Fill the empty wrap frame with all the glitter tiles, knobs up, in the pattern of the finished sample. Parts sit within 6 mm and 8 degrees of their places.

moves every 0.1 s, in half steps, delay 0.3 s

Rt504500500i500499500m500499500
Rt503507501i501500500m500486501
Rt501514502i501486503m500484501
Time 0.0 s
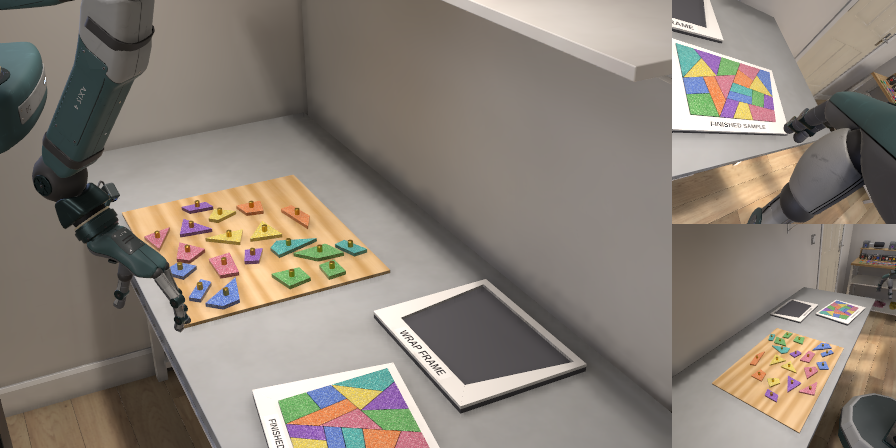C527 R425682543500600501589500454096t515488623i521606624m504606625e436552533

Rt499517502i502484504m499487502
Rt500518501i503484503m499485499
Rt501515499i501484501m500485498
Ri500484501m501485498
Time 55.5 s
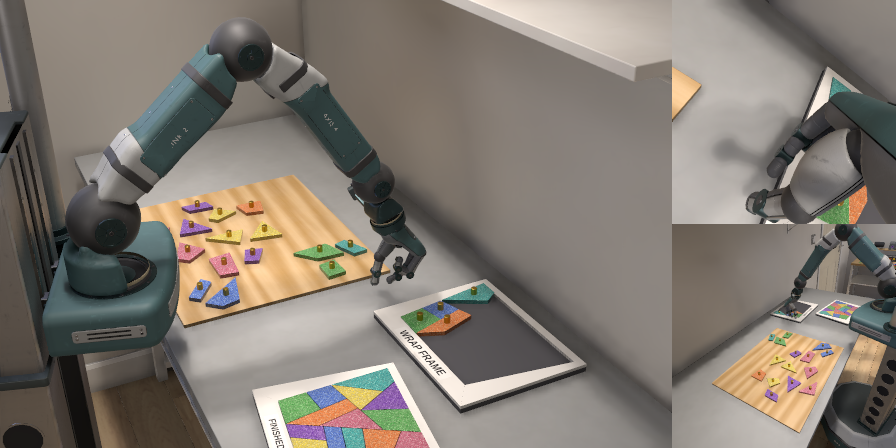C527 R516729638468595496590532529012t519514625i520543617m505540564e460602602

R398500590502474501500
R398500592501472503500
R398500592501472503500
R396500591502472501500
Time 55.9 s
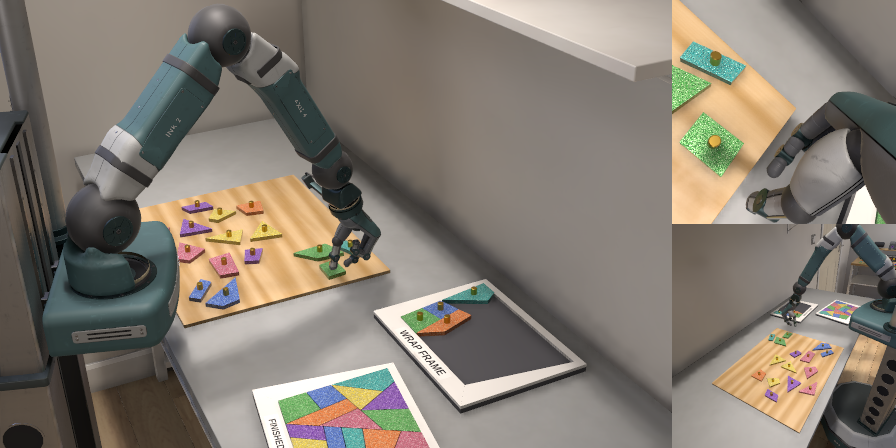C527 R496729655469595491583532545012t519514625i520543617m505540564e451599611

R396498591502472501500
R394498591501472503500
R394500591501474503500
R394500591502474501500
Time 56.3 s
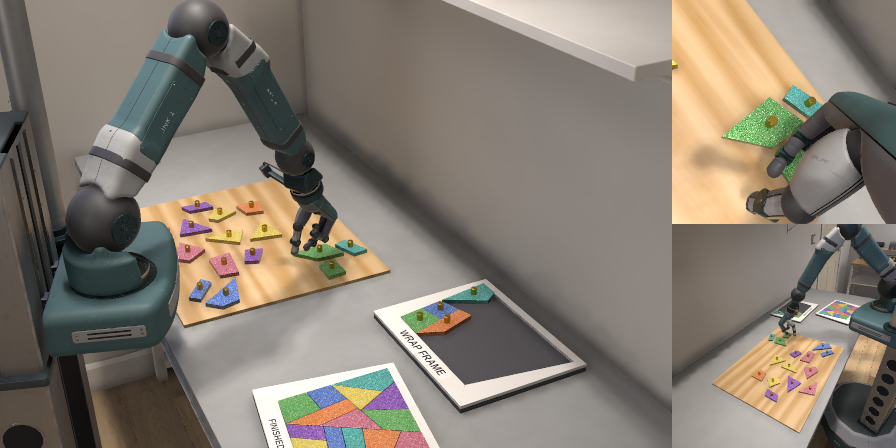C527 R475729673471594485572532561012t519514625i520543617m505540564e442598620

R396500590502474501500
R398500586502476501500
R410504575501480503500
R426508562500484500500
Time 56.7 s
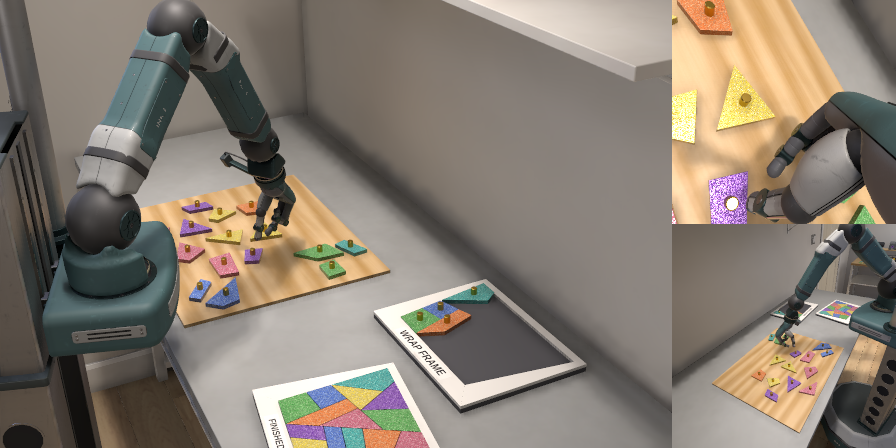C527 R454729691474594480558532575012t519514625i520543617m505540564e432600629

R451512539500490500500
R473514520502496501500
R488508508
hold
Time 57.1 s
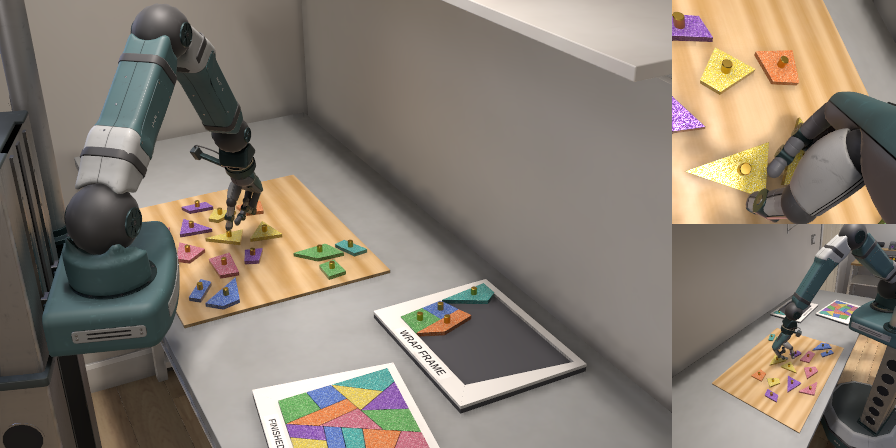C527 R437730706476594476547533582012t519514625i520543617m505540564e423604637

R500500500500500500500
hold
R500502500
R499506502
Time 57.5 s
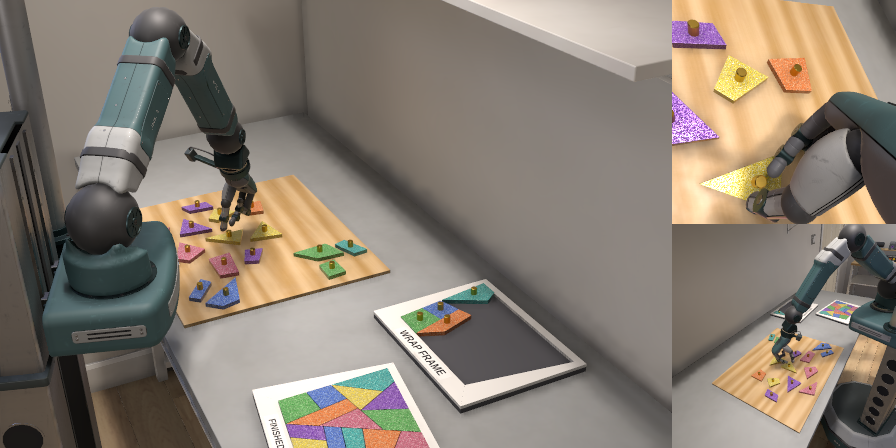C527 R435732707476594476546533583012t519514625i520543617m505540564e422606639

R499510502
R500516500
R501518498
R501516498
R500510500
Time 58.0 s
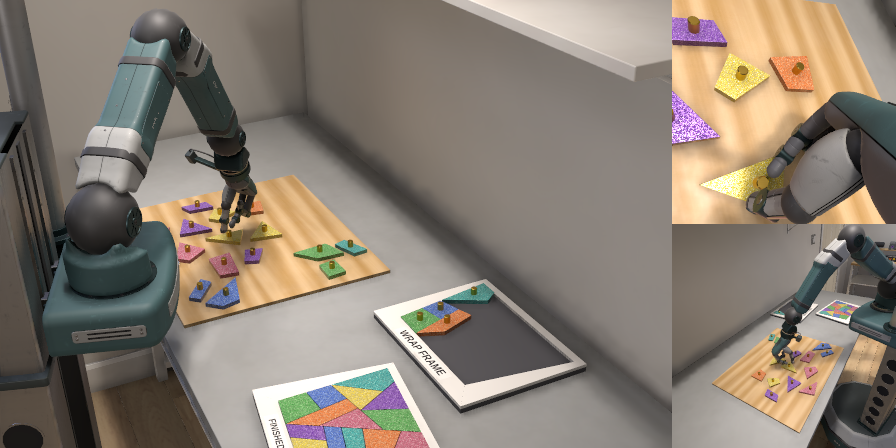C527 R435734708476594476546533583012t519514625i520543617m505540564e422607640

R500504500
hold
hold
Rt500506500i500498498
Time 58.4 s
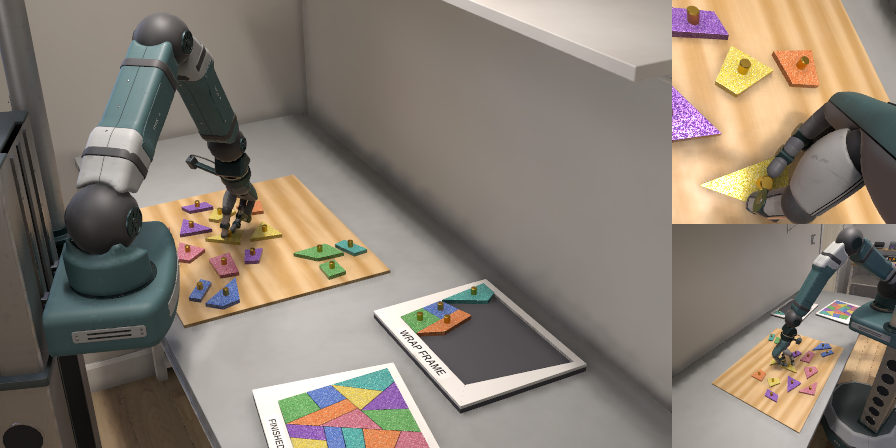C527 R435737707476594476546533583012t519514625i520543617m505540564e422609641

hold
Rt500506500
Rt500505500i500498498
Rt500505500
Ri501497498
Rt501504500i501496497
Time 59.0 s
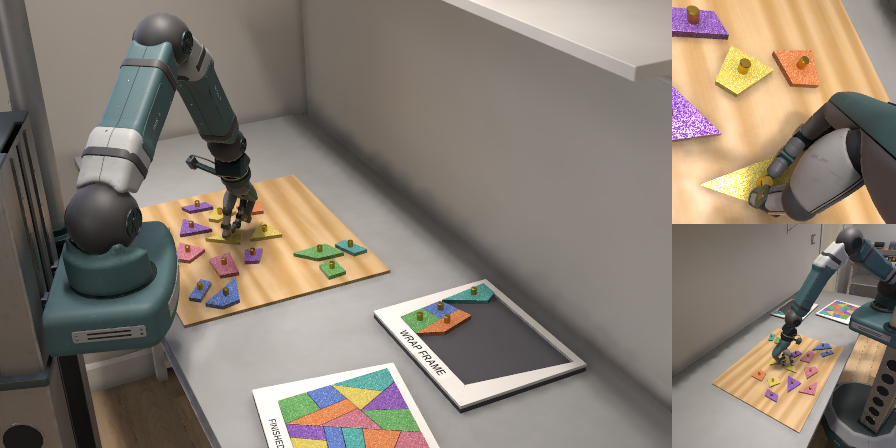C527 R435737707476594476546533583007t519519625i519542616m505540564e422609641

hold
Ri500496497
hold
hold
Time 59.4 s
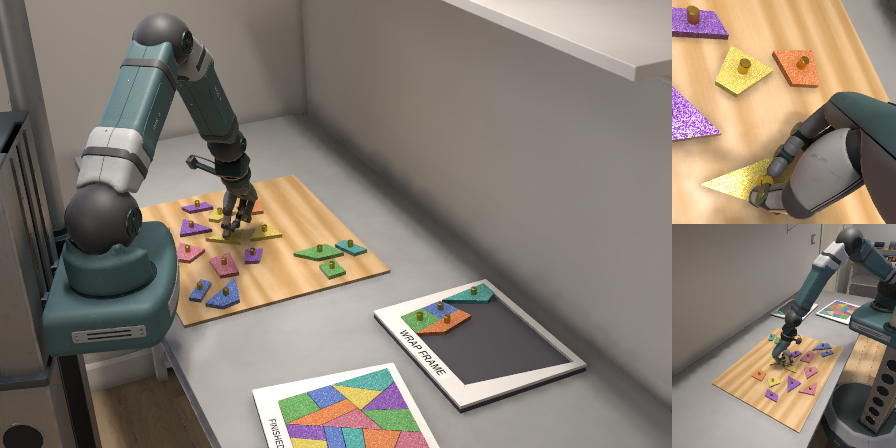C527 R435736707476594476546533583006t519520625i520541615m505540564e422609641

R506486496
R515470488500502500500
R538452473501506498500
R562446459499508497500
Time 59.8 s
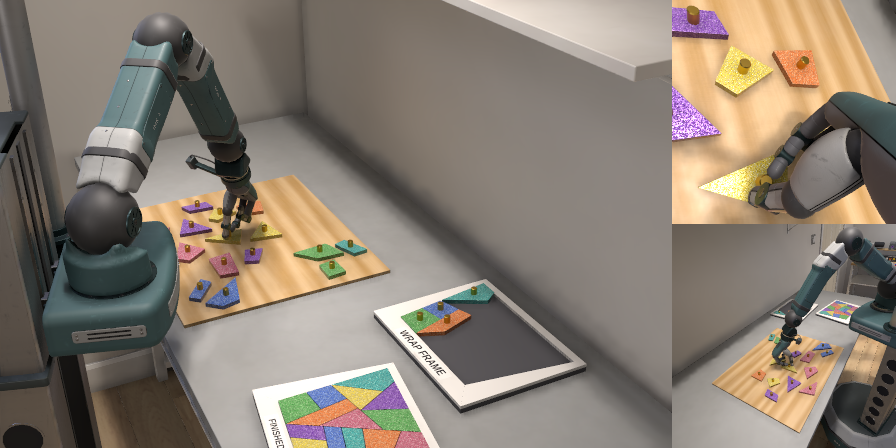C527 R435736707476594476546533582006t519519625i520540614m505540564e422609641

R589458444497510497500
R607476431497514497500
R613490425497516497500
R616496424498516495500
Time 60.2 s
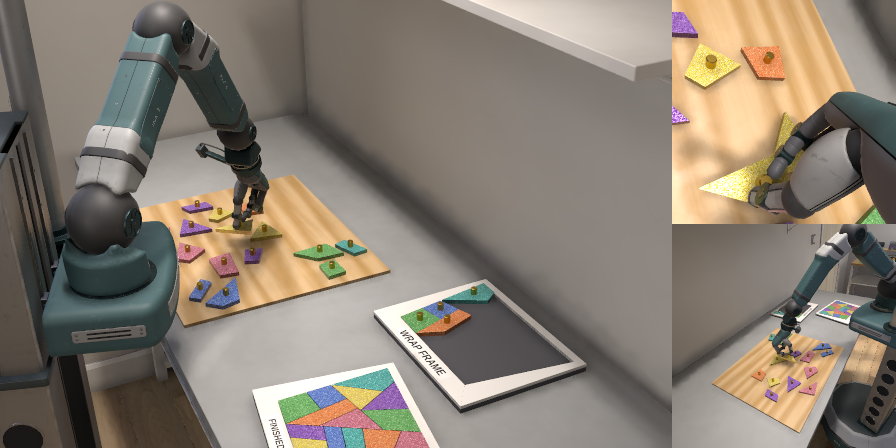C527 R445727701476594477550532580006t519519625i520540614m505540564e425602635

R618500422498514495500
R619500421497514497500
R619500421497516497500
R618500422497516497500
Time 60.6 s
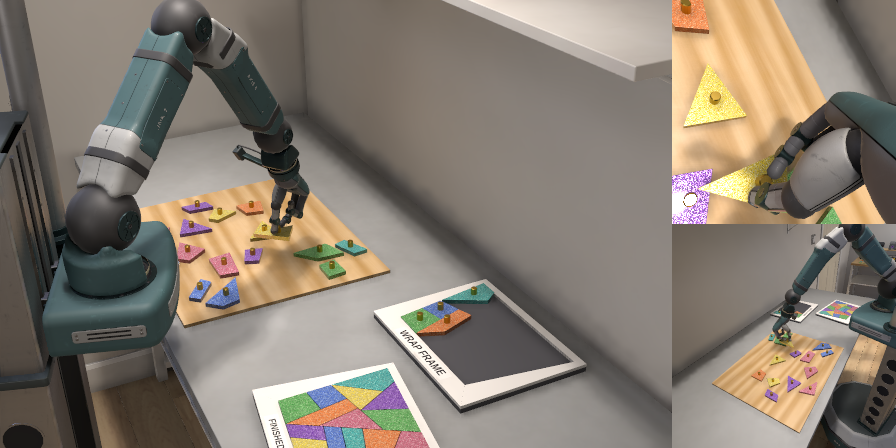C527 R468725686477595479560532574006t519519625i520540614m505540564e434599627

R618500422497514497500
R619500421497514497500
R619500421497514497500
R619500421497512497500
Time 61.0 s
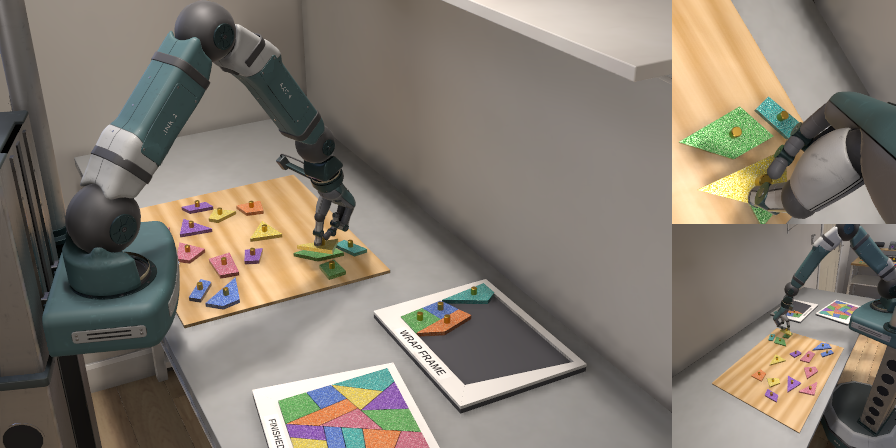C527 R492725671476595479569532565006t519519625i520540614m505540564e445599619

R617500422497510497500
R617500422497510497500
R617500422497510497500
R614500423497508497500
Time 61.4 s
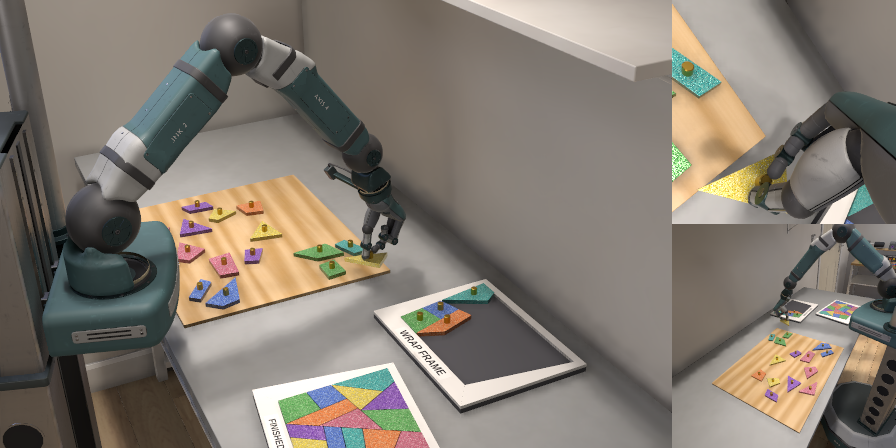C527 R516725655476595479575532558006t519519625i520540614m505540564e455603612

R614500423494506498500
R611502426496506499500
R597514434497504497500
R578524446497502497500
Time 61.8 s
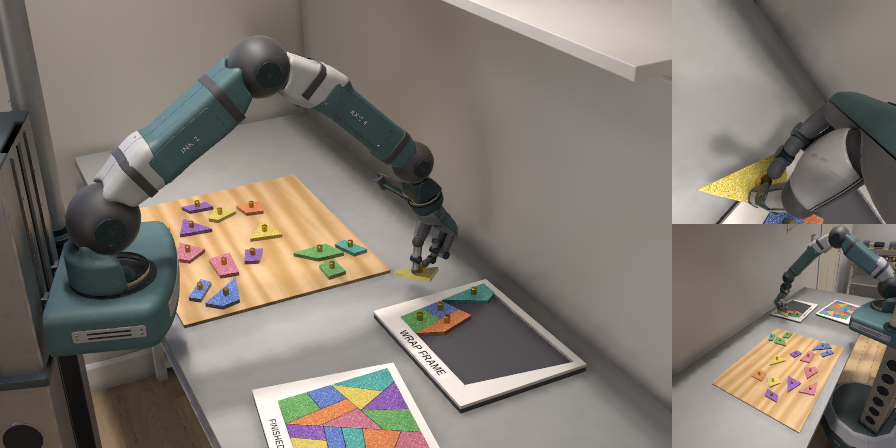C527 R540725639476595478580532551006t519519625i520540614m505540564e466610605

R549528465499502497500
R526524482
R509514493
hold
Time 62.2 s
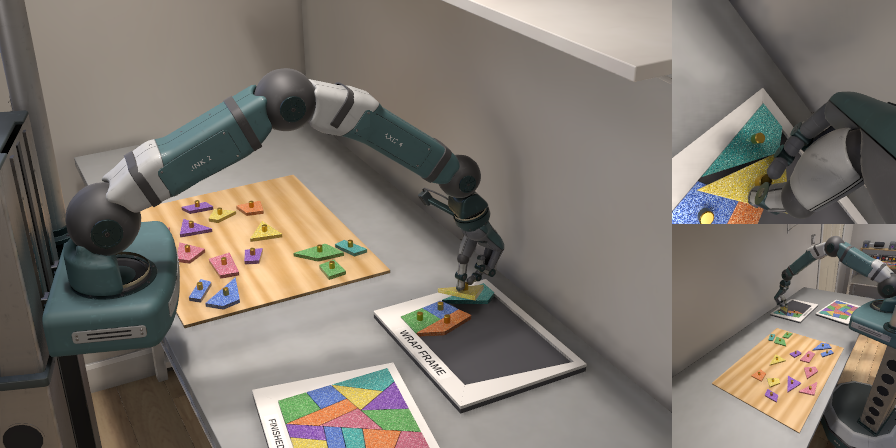C527 R559728627476594476581533548006t519519625i520540614m505540564e476622600

hold
hold
R505502498504512501500t501504500i500498499
R508504496505522504500t502504500
R506508496505516504500i500498498
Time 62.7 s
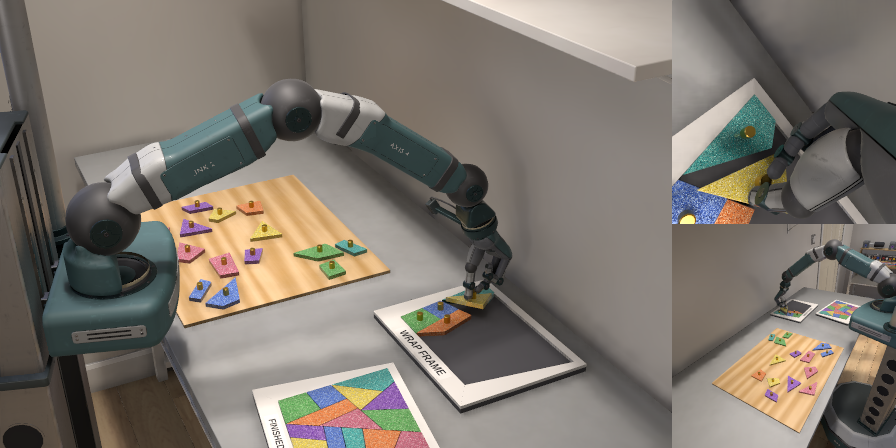C527 R561731625477594476582532548006t519519625i520540614m505540564e478626599

R503508499502506501500t502504499
R500512500
R500516500
R501516496
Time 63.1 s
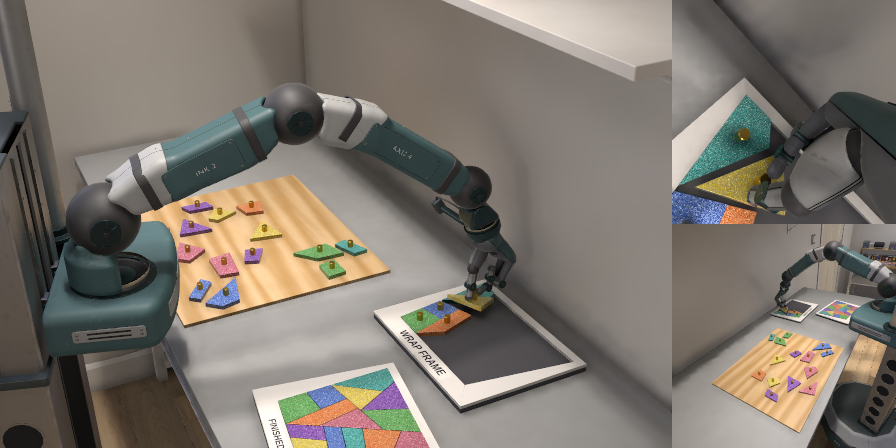C527 R562732625473594481585533540006t521520626i520540614m505540564e479628598

R500512496
R496504499
R490500505
R488498508
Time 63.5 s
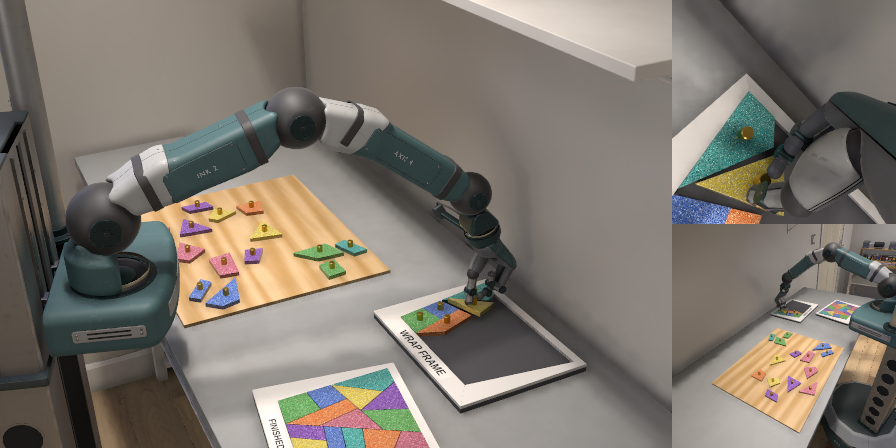C527 R562735625473594481586533540006t521519625i520540614m505540564e480630598

R488498508
R491500507
R494502504
R499502504500502500500
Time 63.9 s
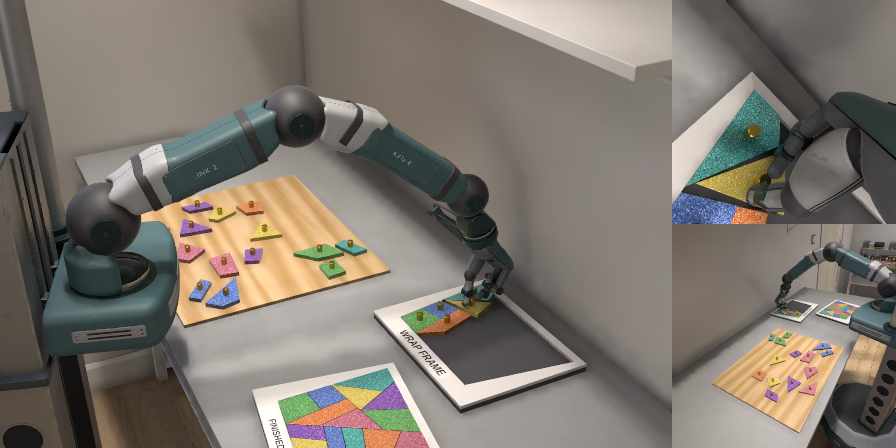C527 R560735625473594481586533540006t521519625i520540613m505540564e480629599

R499504502
hold
hold
hold
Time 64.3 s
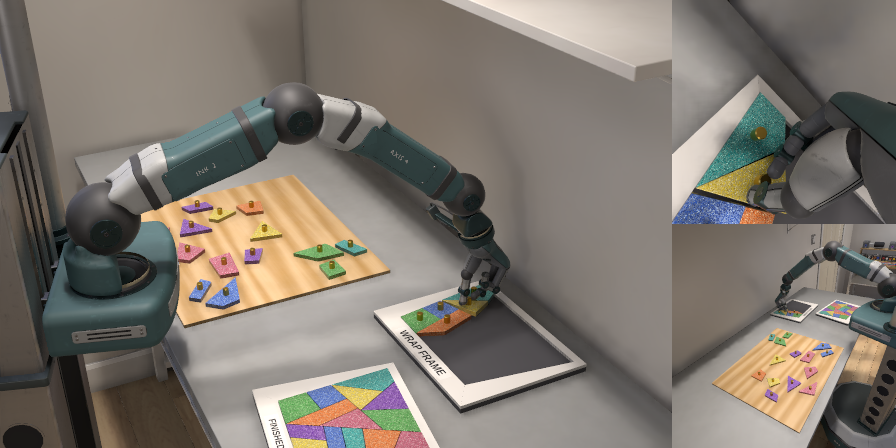C527 R559735626473594482586532540006t521519625i520540613m505540564e479628599

Rt499496500i500501501
R500500500500500500500
Rt499496500i500502502
Rt499496500
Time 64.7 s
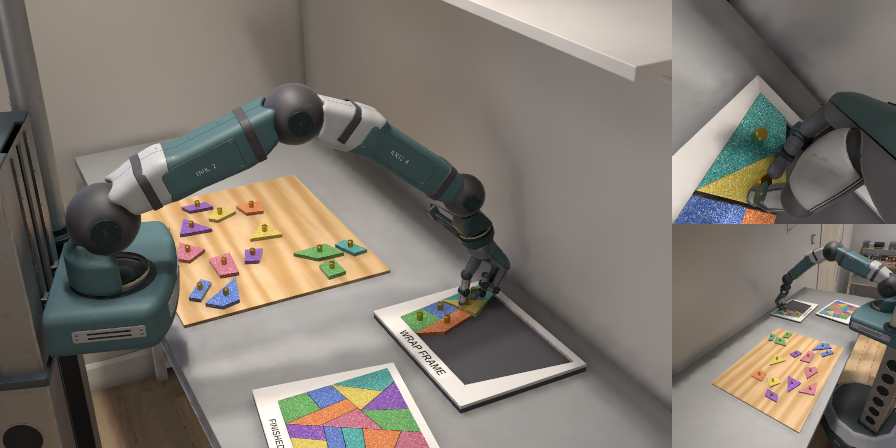C527 R559735626473594482586532540006t521519625i520540613m505540564e479628599

Rt499497500i500500501
Rt499498500
hold
R500500500t499500500i500500501
hold
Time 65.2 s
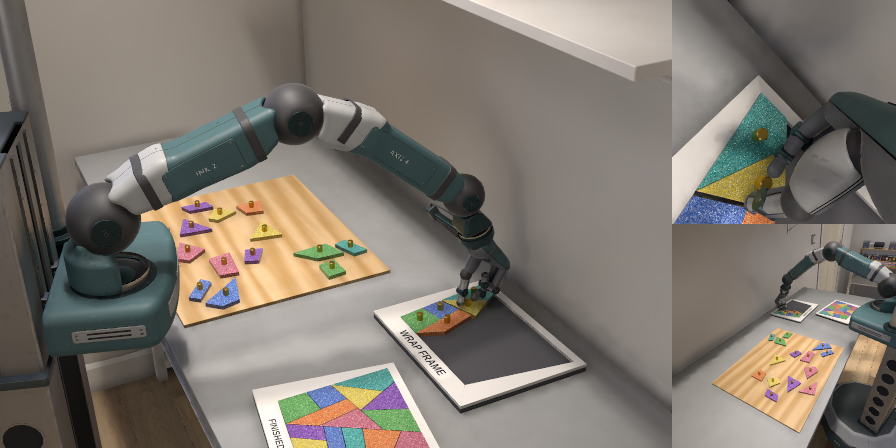C527 R559735626473594482586532540013t519513625i520541615m505540564e479628599

Ri500501501
Ri500501501
hold
R500498500t500501500i500501501
R500488500
R499476502500498500500
R490466509497492501500
R476464519495482502500
R445476539490462505500
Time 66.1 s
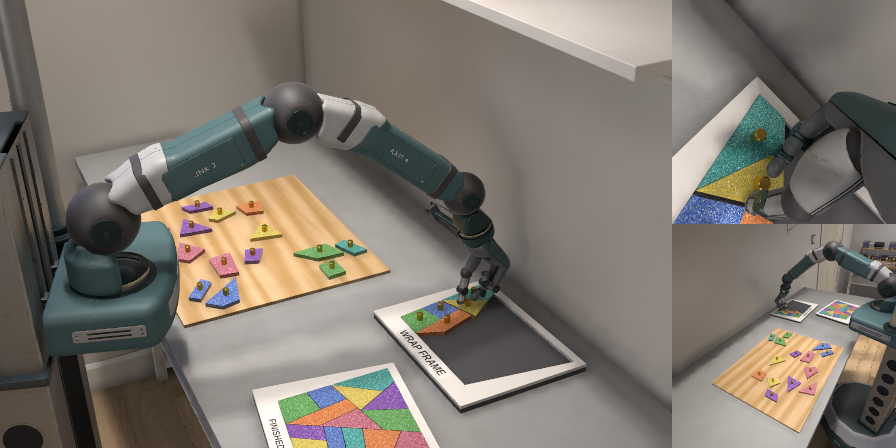C527 R559734626473594482586532540013t519513625i520543617m505540564e479628599

R416490559485444505500
R392500577483426506500
R379502585480416508500
R369504588480410508500
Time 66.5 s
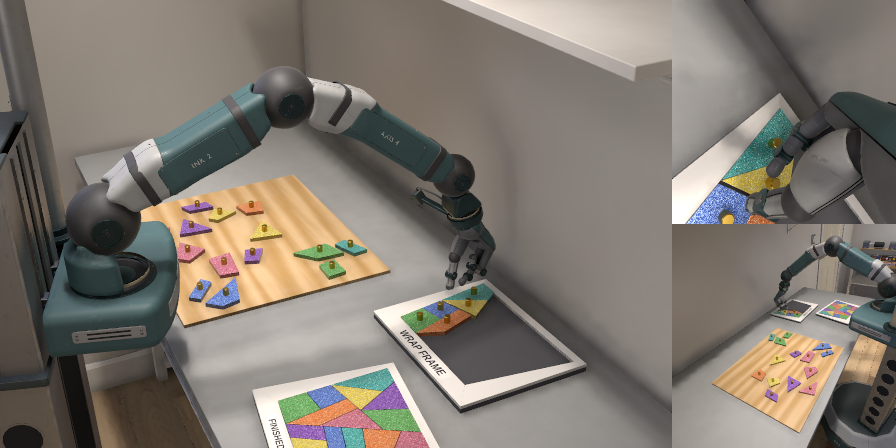C527 R551728632476593472576537554013t519514625i520543617m505540564e475622601

R364504586482408508500
R362504583482408508500
R361504581484406509500
R361504576485404507500
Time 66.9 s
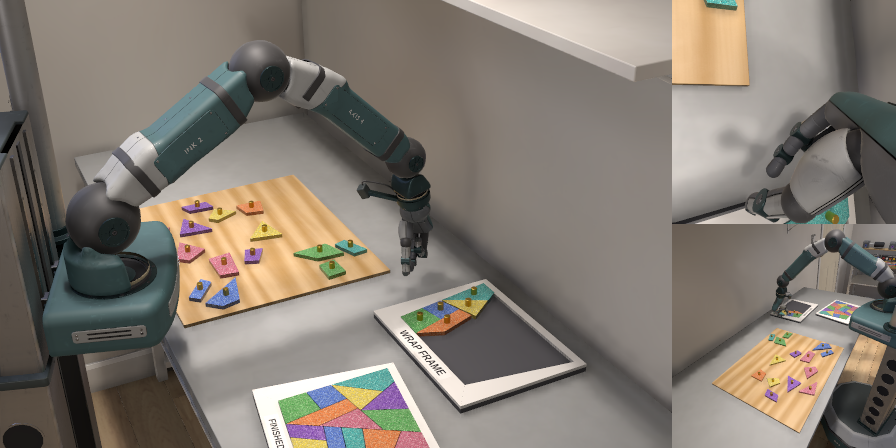C527 R527728648497587450531548582013t519514625i520543617m505540564e466614612

R360502572485402507500
R362502568486402510500
R362502566486402510500
R366502563486402510500
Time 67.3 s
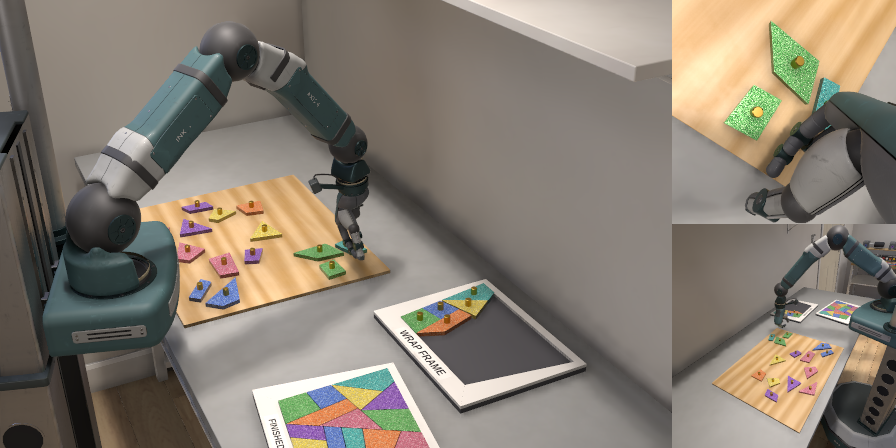C527 R499729664528581449471558576013t519514625i520543617m505540564e453609623

R369500560488402510500
R371500559488404510500
R377500557488404510500
R381498556489406513500
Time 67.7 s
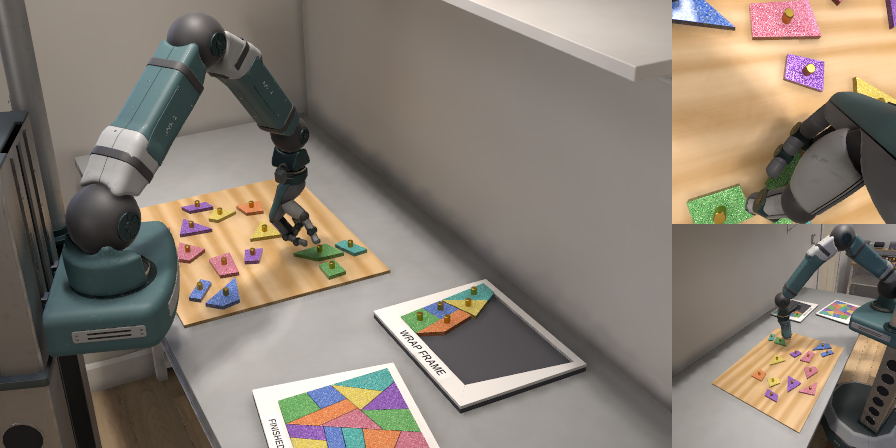C527 R472729679553580471427560532013t519514625i520543617m505540564e438607633

R384498555489408513500
R388498554488410515500
R391496558488410515500
R395496559487414517500
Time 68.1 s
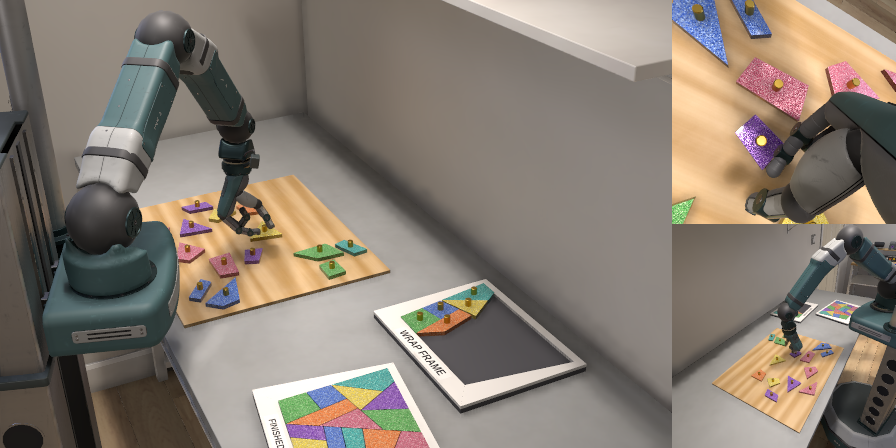C527 R446729692555583503420554472013t519514625i520543617m505540564e424608640

R400498557487420517500
R413504551488430515500
R431512543491444514500
R457516529495464509500
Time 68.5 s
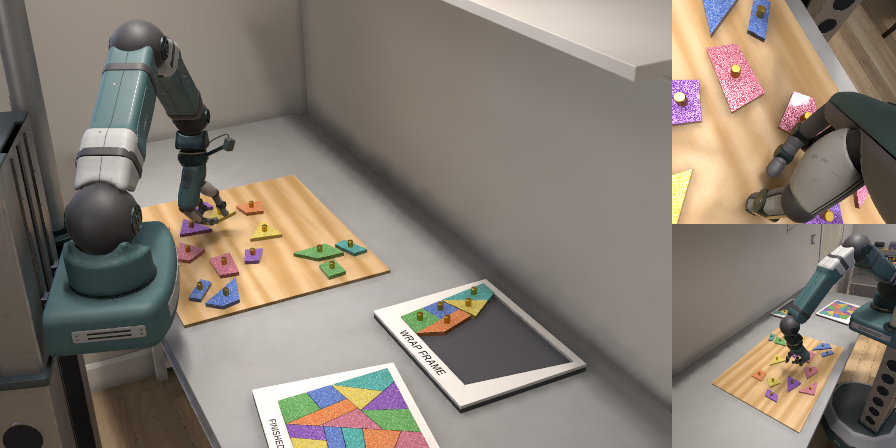C527 R421728705536590525449541424013t519514625i520543617m505540564e411613647

R481516516498482506500
R496510505499494502500
hold
hold
